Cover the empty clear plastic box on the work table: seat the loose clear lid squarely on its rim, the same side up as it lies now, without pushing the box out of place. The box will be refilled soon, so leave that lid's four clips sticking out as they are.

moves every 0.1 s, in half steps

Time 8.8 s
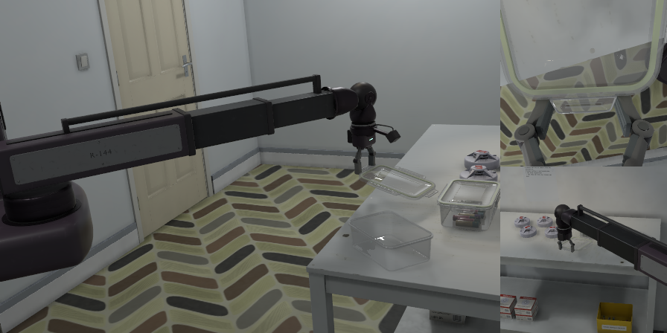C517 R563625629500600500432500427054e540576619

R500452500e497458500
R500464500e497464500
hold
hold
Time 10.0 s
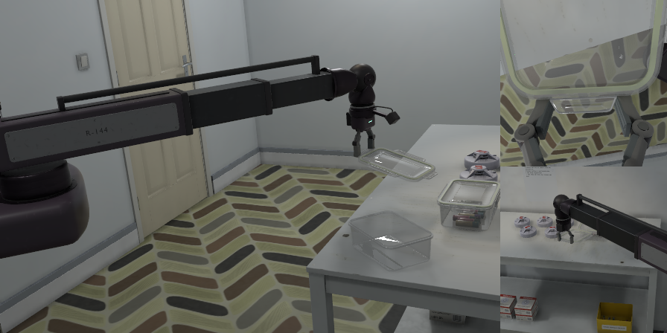C517 R563615629500600500432500427054e540566619

R480498447500510500500
R473498424502514499500
R470500410499518498500
R472500404499520498500
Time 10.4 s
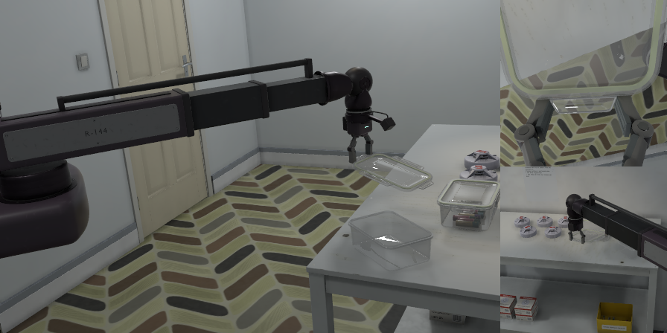C517 R558615614500600500425500434054e534566605

R474500399500522500500
R480500400498520501500
R484500402498520501500
R485500401500520500500
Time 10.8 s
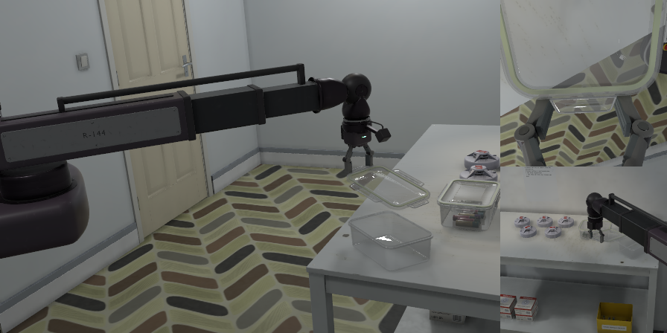C517 R553615591500600500415500447054e529566585

R488500398499520498500
R494500399497520500500
R498500403498518501500
R500500422500514500500
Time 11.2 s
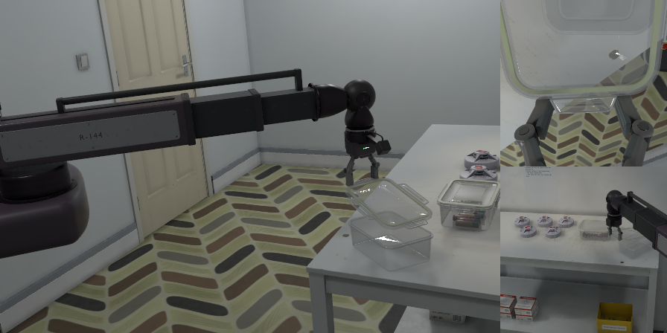C517 R552615569500600500408500461054e527566566

R501500448499510498500
R501500473497506500500
hold
R500500500500500500500
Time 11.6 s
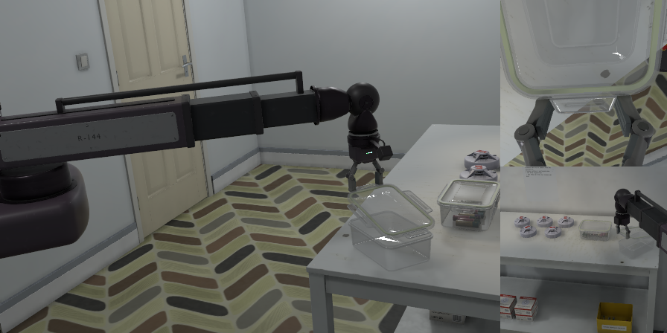C517 R552615562500600500406500465054e527566560

hold
hold
R497500503
R494500505
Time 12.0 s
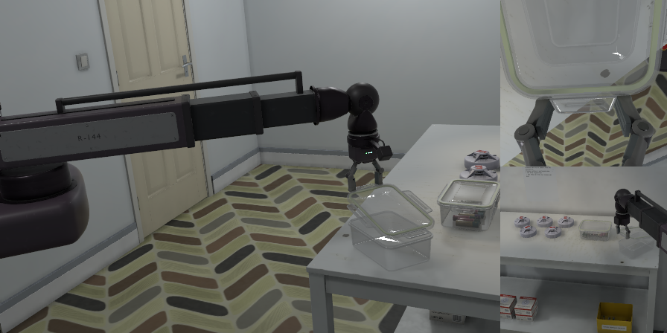C517 R552615562500600500406500465054e526566560

R494500505
hold
hold
hold
R502500499
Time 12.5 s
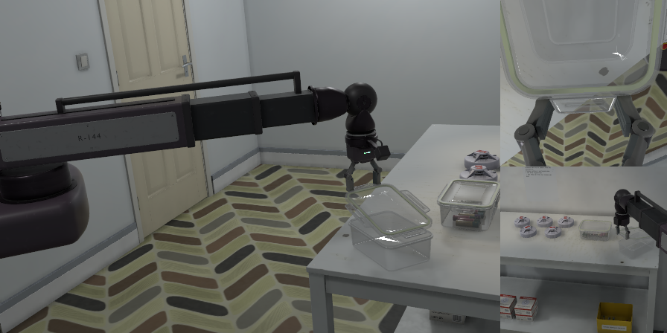C517 R551615562500600500406500465054e526566561

R502500496
R502500496
hold
hold
hold
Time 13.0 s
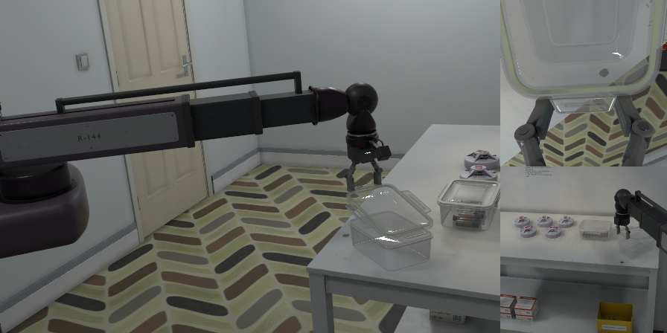C517 R551615562500600500406500465054e526566560

R500510500e500510500
R500526500e500526500
R500540500e500538500
R500542500e500544500
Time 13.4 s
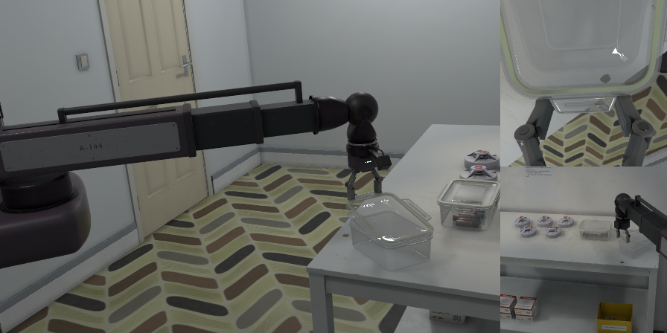C517 R551621562500600500406500465054e526571560

R500534500e500536500
R500520500e502520499
hold
hold
R500498503
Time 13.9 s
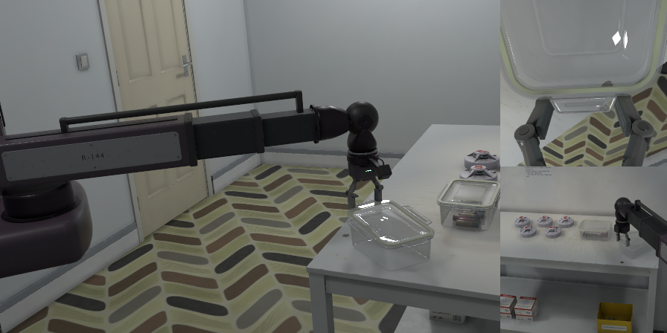C517 R551625562500600500406500465054e526576560

R498498504
hold
hold
R501500502
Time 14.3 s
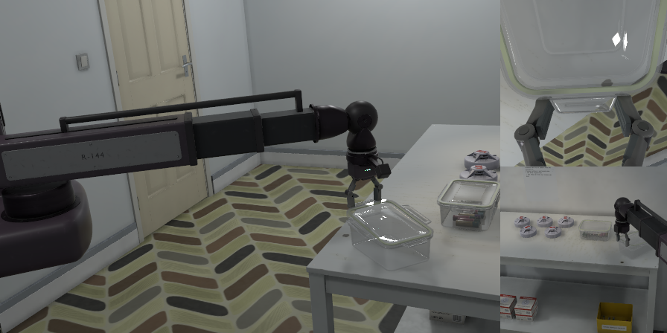C517 R551624562500600500406500465054e526576561

hold
hold
hold
R500504500
R500516500e500516500
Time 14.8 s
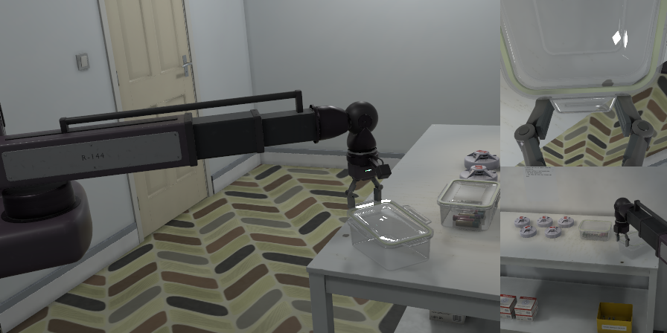C517 R551625562500600500406500465054e526576561

R500526500e500526500
R500524500e500526500
R500514500e500514500
hold
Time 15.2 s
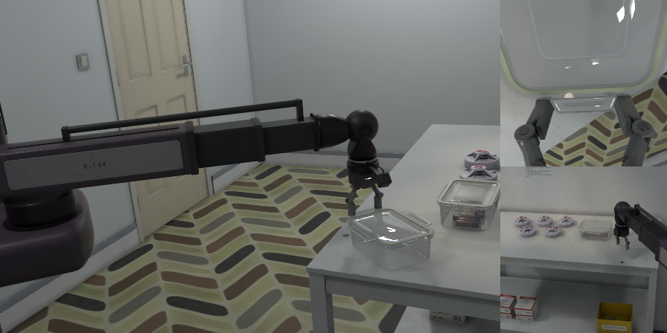C517 R551629562500600500406500465054e526581561

hold
R500498500
hold
R500500500500500500516
hold
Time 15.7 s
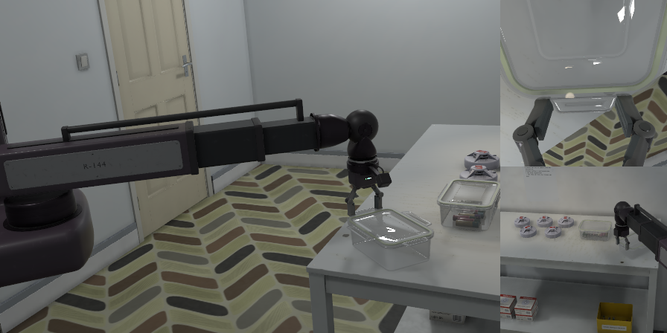C517 R551629562500600500406500465059e526580561

hold
hold
hold
hold
R500496500
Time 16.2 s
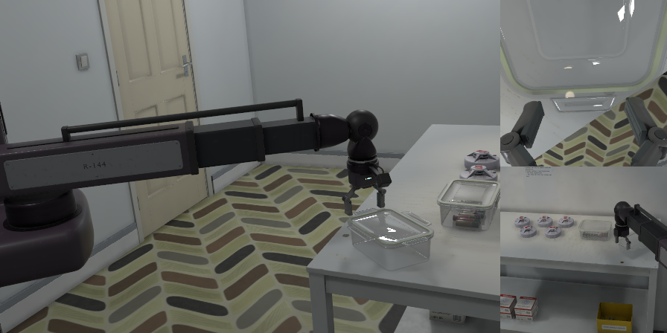C517 R551629562500600500406500465070e526580561

R500486500e500488500
R500480500e500480500
R500482500e500482500
hold
